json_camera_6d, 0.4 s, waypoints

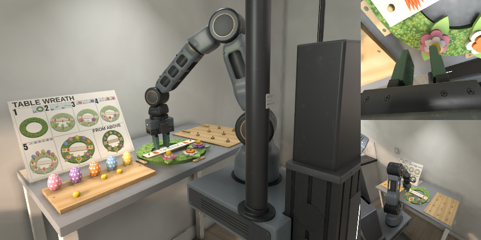R -73 94 931, 7 98 21, 88 -16 44, 29. Base. Camera 347, -6 -98 -21
{"arm": {"position": [-0.073, 0.094, 0.931], "rotation": [-0.464, -0.158, 0.872, 0.883, -0.155, 0.442], "gripper": 0.029}, "base": [0.000, 0.000, 0.000]}

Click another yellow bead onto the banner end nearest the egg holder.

{"arm": {"position": [-0.201, 0.133, 0.834], "rotation": [-0.535, -0.142, 0.833, 0.843, -0.158, 0.514], "gripper": 0.029}, "base": [0.000, 0.000, 0.000]}
